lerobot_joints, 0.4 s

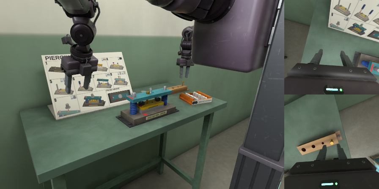R joints 104 61 -128 82 -65 10 -47, 494 -435 104, 0 0 -100, -37 -93 0, 34. L joints 115 84 -121 125 -68 -15 -48, 437 344 184, 34 2 -94, 7 -100 0, 60. Torso joints 826. Base. Camera -177 614 391, 67 -66 -34, -69 -72 4
{"right_j1.pos": 103.8, "right_j2.pos": 60.7, "right_j3.pos": -128.1, "right_j4.pos": 81.9, "right_j5.pos": -64.8, "right_j6.pos": 10.2, "right_j7.pos": -47.3, "right_grip.pos": 31, "left_j1.pos": 114.7, "left_j2.pos": 83.9, "left_j3.pos": -121.2, "left_j4.pos": 124.6, "left_j5.pos": -67.9, "left_j6.pos": -15.3, "left_j7.pos": -48.3, "left_grip.pos": 54, "t1.pos": 826.2, "forward.pos": 0.0, "left.pos": 0.0, "turn_left.pos": 0.0}

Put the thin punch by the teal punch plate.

{"right_j1.pos": 99.2, "right_j2.pos": 59.3, "right_j3.pos": -128.1, "right_j4.pos": 79.8, "right_j5.pos": -60.8, "right_j6.pos": 9.8, "right_j7.pos": -47.1, "right_grip.pos": 25, "left_j1.pos": 114.8, "left_j2.pos": 83.9, "left_j3.pos": -121.2, "left_j4.pos": 124.6, "left_j5.pos": -67.9, "left_j6.pos": -15.3, "left_j7.pos": -48.3, "left_grip.pos": 54, "t1.pos": 826.2, "forward.pos": 0.0, "left.pos": 0.0, "turn_left.pos": 0.0}
